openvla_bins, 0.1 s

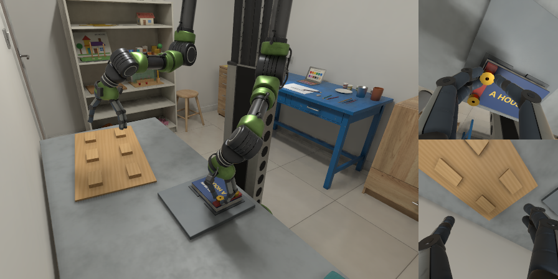R -388 -66 951, -12 95 30, 96 18 -20, 122, tips 0 -70 146, 12 69 147, -12 69 147. L 35 188 826, -2 89 45, -82 -27 50, 17, tips 0 17 145, 12 -17 146, -12 -16 146. Base. Camera 611, 2 -89 -46

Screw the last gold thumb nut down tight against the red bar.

128 128 128 128 128 128 246 128 128 128 128 128 128 128 128 128 128 128 128 127 167 149 2 128 128 128 128 128 128 128 129 128 128 128 128
